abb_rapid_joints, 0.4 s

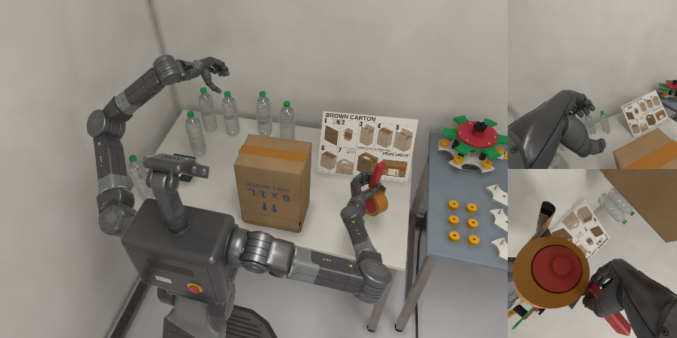R joints 15 75 -36 100 -39 -27 17, 542 -518 1018, 73 -68 0, 67 72 -18, 16, tips 16 31 125, 19 63 125, 5 61 124, -12 57 120, -28 59 109. L joints 117 31 -68 87 78 -76 65, 519 44 1426, 26 -45 -85, -95 3 -31, 58, tips 15 -10 124, 21 -83 125, 4 -83 125, -12 -84 122, -27 -86 109. Torso joints 356. Base. Camera -555 -462 2228, 64 25 -73, 29 -95 -7
T_ROB_R: MoveAbsJ [15.2,74.8,-35.8,100.0,-39.2,-27.4,17.2], vmax, fine, tool0;
T_ROB_R: g_MoveTo 16.0;
T_ROB_R: Set_thumb [16.0,30.9,124.6];
T_ROB_R: Set_index [19.3,63.5,124.7];
T_ROB_R: Set_middle [4.7,60.5,124.4];
T_ROB_R: Set_ring [-11.7,57.3,120.0];
T_ROB_R: Set_little [-27.8,58.8,108.7];
T_ROB_L: MoveAbsJ [117.2,30.6,-67.6,87.5,77.9,-76.4,64.9], vmax, fine, tool0;
T_ROB_L: g_MoveTo 57.9;
T_ROB_L: Set_thumb [14.8,-10.3,124.1];
T_ROB_L: Set_index [20.9,-83.1,125.2];
T_ROB_L: Set_middle [4.1,-83.2,125.0];
T_ROB_L: Set_ring [-12.2,-84.3,121.7];
T_ROB_L: Set_little [-27.2,-85.9,109.0];
Set_torso [355.8];
Set_base [0.0,0.0,0.0];

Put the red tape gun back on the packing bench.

T_ROB_R: MoveAbsJ [15.8,71.4,-39.4,102.1,-33.5,-37.2,9.5], vmax, fine, tool0;
T_ROB_R: g_MoveTo 1.1;
T_ROB_R: Set_thumb [14.1,60.9,111.6];
T_ROB_R: Set_index [19.6,45.9,117.9];
T_ROB_R: Set_middle [5.0,52.0,120.7];
T_ROB_R: Set_ring [-11.2,55.7,119.6];
T_ROB_R: Set_little [-27.7,58.7,108.6];
T_ROB_L: MoveAbsJ [117.2,30.6,-67.6,87.6,77.9,-76.4,64.9], vmax, fine, tool0;
T_ROB_L: g_MoveTo 58.2;
T_ROB_L: Set_thumb [14.9,-10.0,124.1];
T_ROB_L: Set_index [20.8,-83.3,125.2];
T_ROB_L: Set_middle [4.1,-83.4,125.1];
T_ROB_L: Set_ring [-12.2,-84.1,121.7];
T_ROB_L: Set_little [-27.4,-86.2,109.0];
Set_base [0.0,-0.1,0.0];
